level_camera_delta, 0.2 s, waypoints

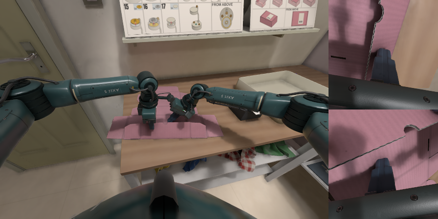R 29 456 412, -55 83 0, -83 -55 -3, 0. L -55 416 341, 1 100 -6, 3 -6 -100, 0. Base. Head 0 43. Camera 472, 0 68 73, 100 0 0

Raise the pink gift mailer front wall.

R500514495498499498501 L498502502500500501500 B500500500
